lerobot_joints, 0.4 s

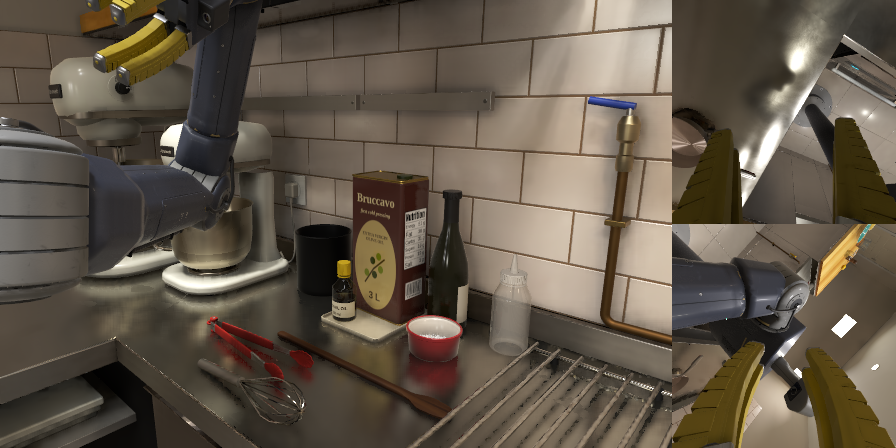R joints 78 -9 19 121 -61 134 35, 211 -230 518, -84 30 -46, -54 -36 76, 51. L joints 115 54 -94 132 -105 113 -142, 400 251 283, 0 0 -100, -4 -100 0, 110. Camera -278 -540 453, 96 16 -24, 16 -99 -1
{"right_j1.pos": 77.6, "right_j2.pos": -8.7, "right_j3.pos": 18.6, "right_j4.pos": 121.2, "right_j5.pos": -61.0, "right_j6.pos": 134.4, "right_j7.pos": 34.8, "right_grip.pos": 46, "left_j1.pos": 115.4, "left_j2.pos": 54.3, "left_j3.pos": -94.1, "left_j4.pos": 132.2, "left_j5.pos": -104.7, "left_j6.pos": 112.9, "left_j7.pos": -141.7, "left_grip.pos": 100}

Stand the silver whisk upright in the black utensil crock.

{"right_j1.pos": 67.8, "right_j2.pos": 5.2, "right_j3.pos": 6.8, "right_j4.pos": 126.7, "right_j5.pos": -84.2, "right_j6.pos": 153.2, "right_j7.pos": 5.5, "right_grip.pos": 46, "left_j1.pos": 115.4, "left_j2.pos": 54.4, "left_j3.pos": -94.1, "left_j4.pos": 132.2, "left_j5.pos": -104.7, "left_j6.pos": 112.9, "left_j7.pos": -141.7, "left_grip.pos": 100}
